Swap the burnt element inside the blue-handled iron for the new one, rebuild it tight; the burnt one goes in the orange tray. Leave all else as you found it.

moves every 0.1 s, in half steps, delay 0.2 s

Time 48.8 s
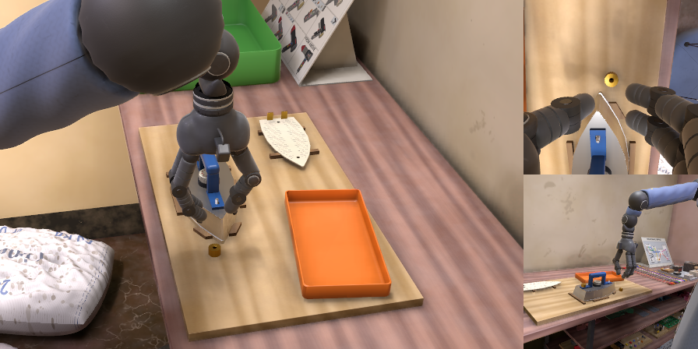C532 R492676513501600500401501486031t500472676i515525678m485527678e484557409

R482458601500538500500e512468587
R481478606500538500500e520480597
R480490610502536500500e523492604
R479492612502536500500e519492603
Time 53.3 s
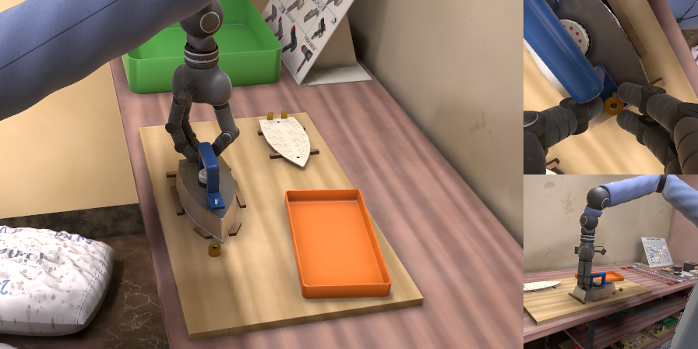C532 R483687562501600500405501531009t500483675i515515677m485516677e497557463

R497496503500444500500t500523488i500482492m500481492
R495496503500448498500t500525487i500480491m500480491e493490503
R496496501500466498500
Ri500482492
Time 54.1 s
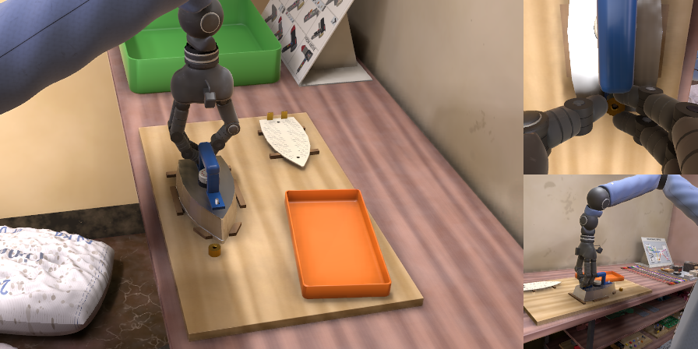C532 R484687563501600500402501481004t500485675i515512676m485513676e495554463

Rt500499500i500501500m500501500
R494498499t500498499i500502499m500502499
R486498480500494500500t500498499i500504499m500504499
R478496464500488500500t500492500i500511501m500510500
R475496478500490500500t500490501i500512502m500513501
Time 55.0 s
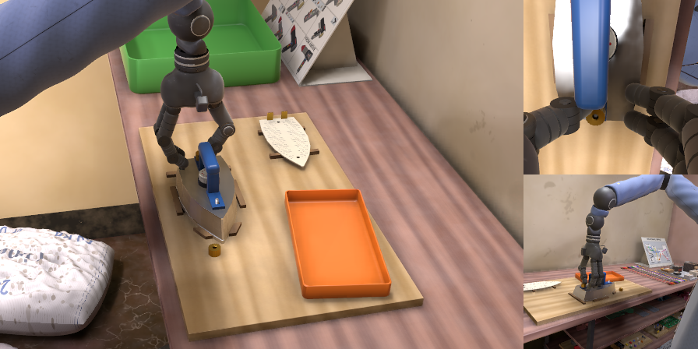C532 R479686559501600500403501476034t500469677i515524677m485526677e495554460

R497498528t500504499e501502521
R518496500t500505500e506506493
R531498474t500505500e506508466
R516498457e505506452
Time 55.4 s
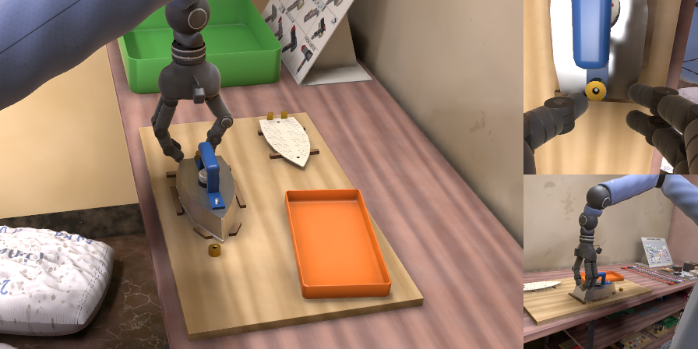C532 R478687566501600500403501475039t500466677i515527678m485527678e494553468

R492498455e502504455
R478496480500500500500e500500484
R478498513
R482498533
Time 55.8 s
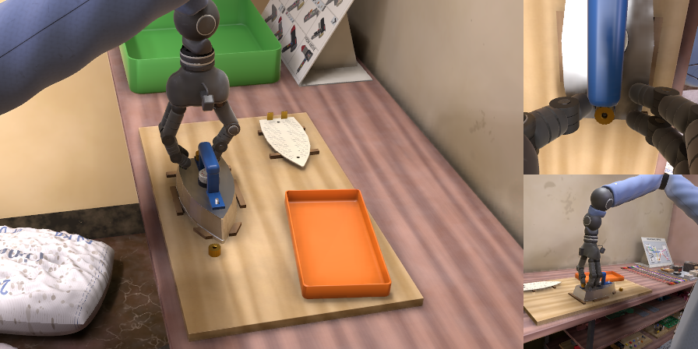C532 R481687558501600500403501475034t500471677i515528678m485527678e494554460

R485498538
R487498536t500506499
R495498528t500508498
R516498504t500508498
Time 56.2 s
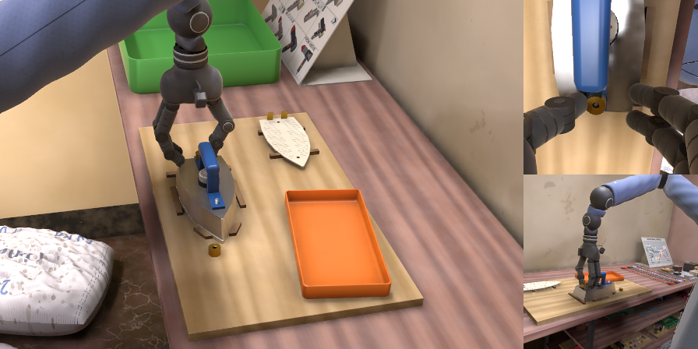C532 R479686563501600500403501476040t500465678i515528678m485527678e494553464

R530498476t500503499
R518498457t500499500e503502453
R492498455t500498501e498496456
R477498482
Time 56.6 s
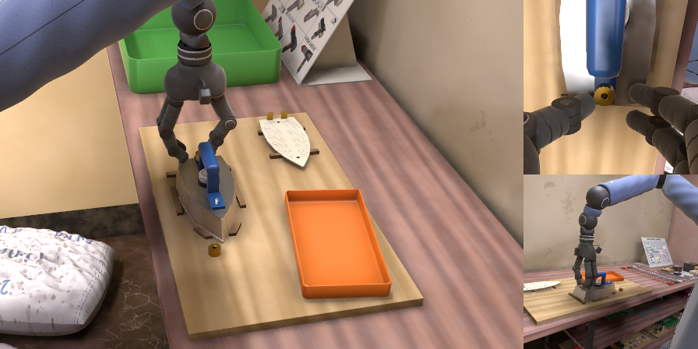C532 R481686564500600500403500475032t500473676i515528678m485527678e495554464

R478496513
R482498531
R485498538
R487498536
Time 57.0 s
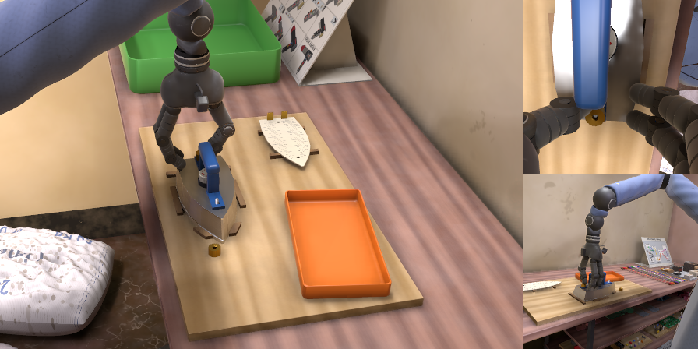C532 R479686559501600500403501476036t500469677i515528678m485527678e494553461

R495498530t500508498
R516498504t500508498
R530498476t500503499e503504470
R518498457t500499500
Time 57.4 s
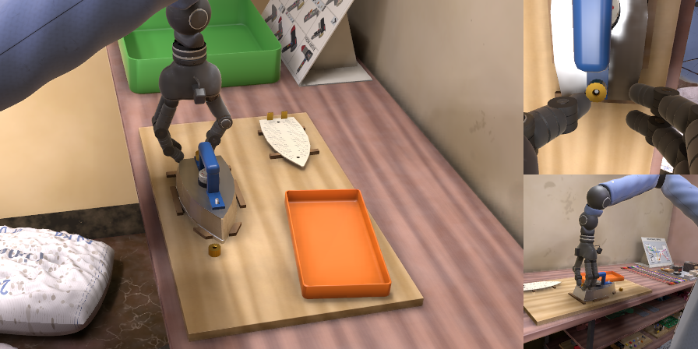C532 R478686566501600500403500475034t500471677i515528678m485527678e495554467

R492498455
R478498480
R478496513
R482498533
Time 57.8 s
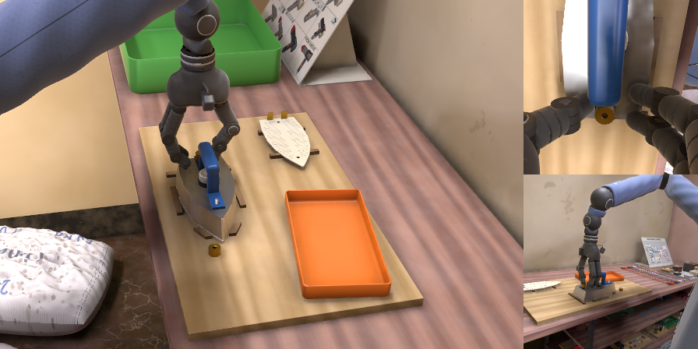C532 R481687558500600500403500475033t500472676i515528678m485527678e495554460

R485498538t500502500
R487498536t500506499
R495498530t500508499
R516498504t500507499e500502498
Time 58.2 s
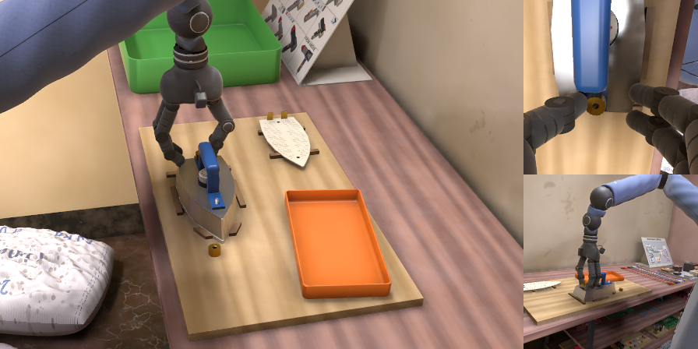C532 R478686563501600500403501476039t500465678i515528678m485527678e494554466

R530498476t500503499
R516498457t500499500
R492498455
R478498480
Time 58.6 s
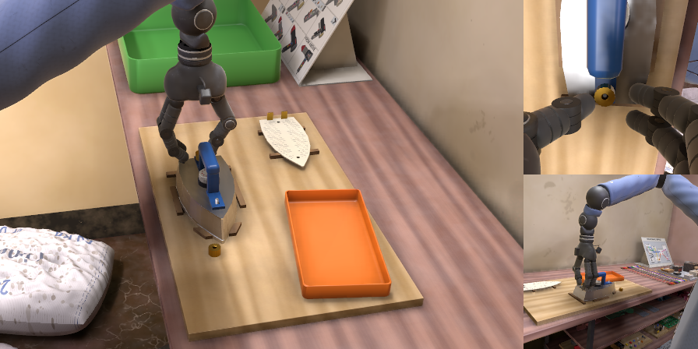C532 R481686564500600500403500475032t500473677i515528678m485527678e494553465

R478496513
R482498533
R486498540
R489498537t500506499e500500535
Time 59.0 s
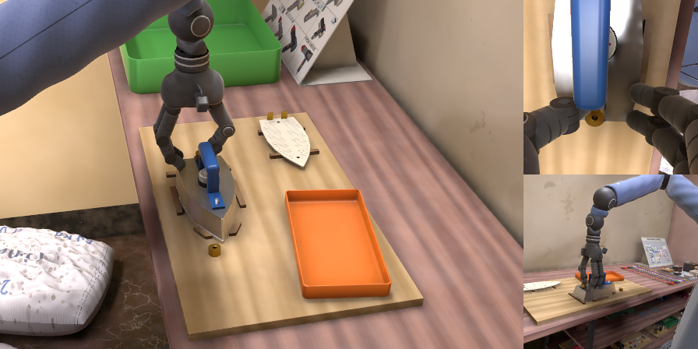C532 R479686560501600500403501476038t500467678i515528678m485527678e494554462

R495498530t500508498e500500527
R514498503t500507498e503504497
R530500476t500502499
R519498455t500499500
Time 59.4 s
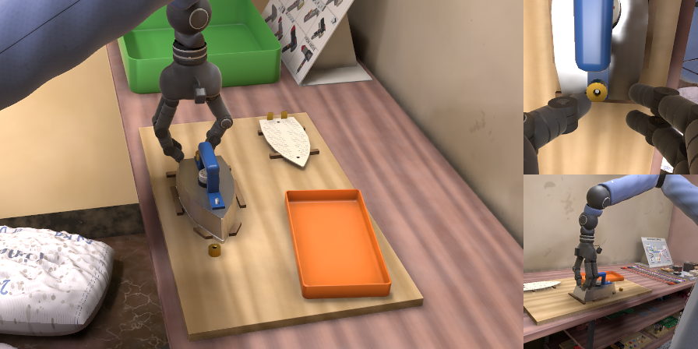C532 R478686566501600500403500476035t500470677i515528678m485527678e494553468

R493496453
R478496480
R478496513
R481500535
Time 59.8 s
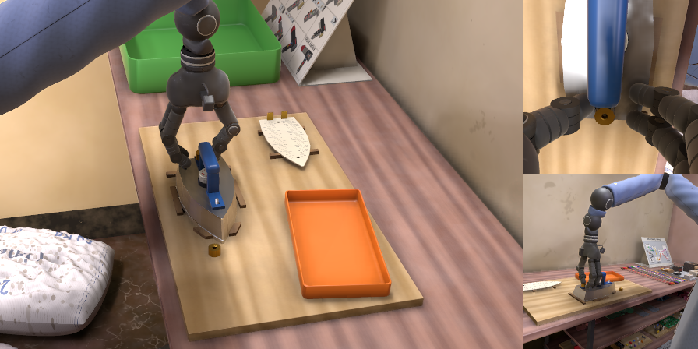C532 R481687558500600500403500476033t500472676i515528678m485527678e495554459

R484500539e499498537
R487500536t500506499
R495498528t500508499
R516498504t500507499
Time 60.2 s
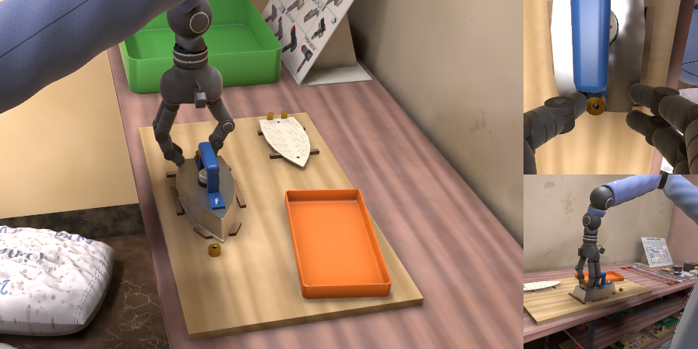C532 R478687564501600500403500476039t500465677i515528678m485527678e494553467

R533498481
R528498478t500499500
hold
hold
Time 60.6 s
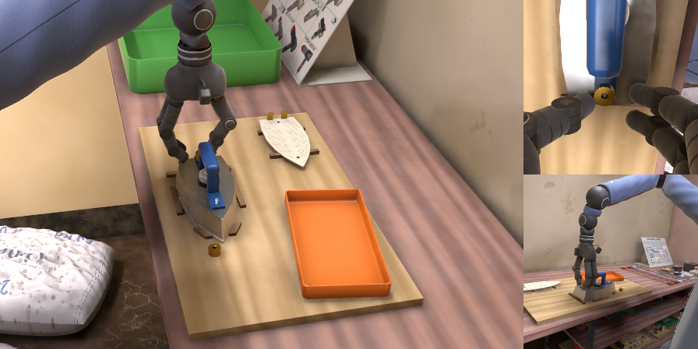C532 R481687564500600500403500475032t500473676i515528678m485527678e495554465

hold
hold
hold
R489496479
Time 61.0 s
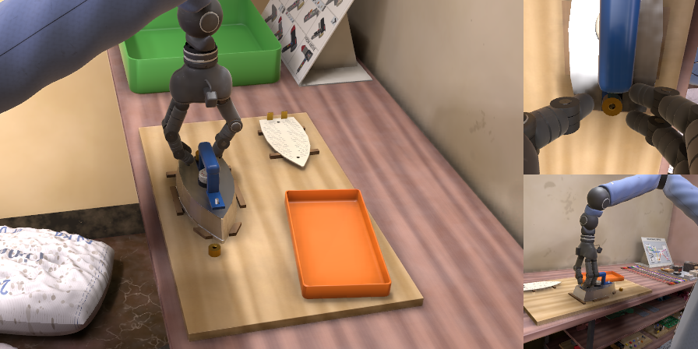C532 R483687563500600500403500475034t500471676i515528678m485527678e495554464

R480496462
R476496478
R479498509e497498514
R482498533
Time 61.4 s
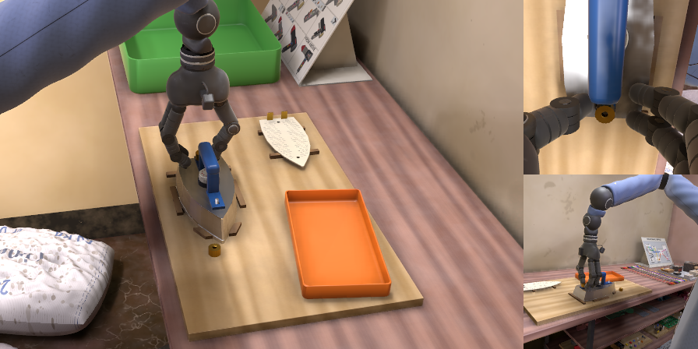C532 R481686559500600500403500476034t500471676i515528678m485527678e495554460

R486498540
R489498538t500506499
R495498528t500508499
R516498502t500507499
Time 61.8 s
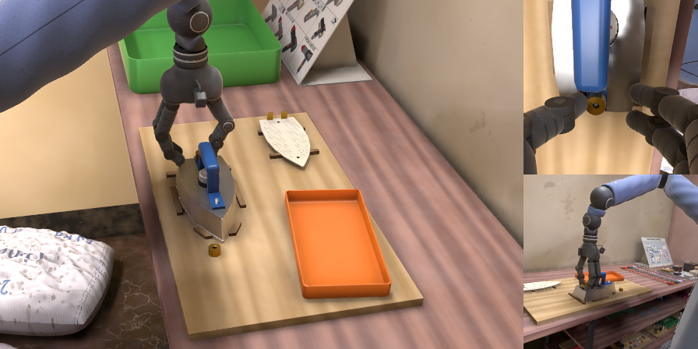C532 R478686564501600500403501476039t500466677i515528678m485527678e494553466

R530498476t500502500
R516498457t500499500e503502453
R492498455
R478496480
